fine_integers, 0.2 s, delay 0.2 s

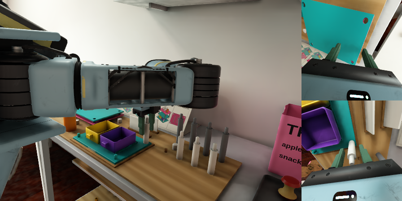R 503 -172 79, 0 -2 -100, 100 -2 0, 45. L 562 343 85, 0 -35 -94, 3 94 -35, 66. Base. Camera -61 -621 417, 76 58 -29, 62 -78 5
50275,-17178,7942,22336,21940,-202,4476,56195,34256,8475,381,30830,-5560,6583,0,0,0

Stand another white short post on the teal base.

50268,-17171,8399,22331,21930,-190,4604,56184,34259,8527,384,30823,-5559,6584,9,6,2
